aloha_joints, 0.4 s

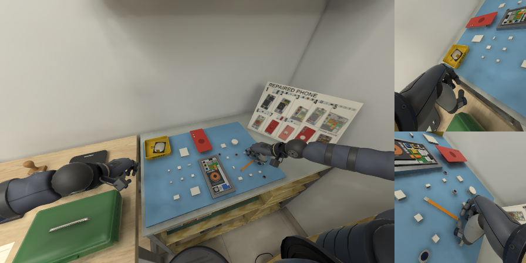R joints 93 89 -124 111 75 -21 4, 448 -396 889, 6 2 -100, 91 41 6, 4, tips 18 33 106, 18 61 107, 6 43 74, -10 40 66, -21 39 60. L joints 82 63 -99 133 46 -57 57, 440 168 969, 0 0 -100, -90 43 0, 6, tips 18 -32 106, 18 -61 108, 7 -43 74, -10 -40 66, -21 -39 59. Torso joints 740. Base. Camera 131 -20 1458, 71 -18 -68, -24 -97 0
[1.436, 1.100, -1.719, 2.323, 0.803, -1.003, 0.994, 0.06, 0.018, -0.032, 0.106, 0.018, -0.061, 0.108, 0.007, -0.043, 0.074, -0.010, -0.040, 0.066, -0.021, -0.039, 0.059, 1.623, 1.546, -2.165, 1.936, 1.302, -0.361, 0.071, 0.04, 0.018, 0.033, 0.106, 0.018, 0.061, 0.107, 0.006, 0.043, 0.074, -0.010, 0.040, 0.066, -0.021, 0.039, 0.060, 0.740, 0.000, 0.000, 0.000]

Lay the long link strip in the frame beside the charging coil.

[1.436, 1.100, -1.719, 2.323, 0.803, -1.003, 0.994, 0.06, 0.018, -0.032, 0.106, 0.018, -0.061, 0.108, 0.007, -0.044, 0.073, -0.010, -0.040, 0.065, -0.021, -0.039, 0.060, 1.621, 1.544, -2.165, 1.936, 1.298, -0.359, 0.075, 0.01, 0.018, 0.038, 0.106, 0.018, 0.055, 0.108, 0.006, 0.043, 0.074, -0.010, 0.040, 0.066, -0.021, 0.039, 0.060, 0.740, 0.000, 0.000, 0.000]
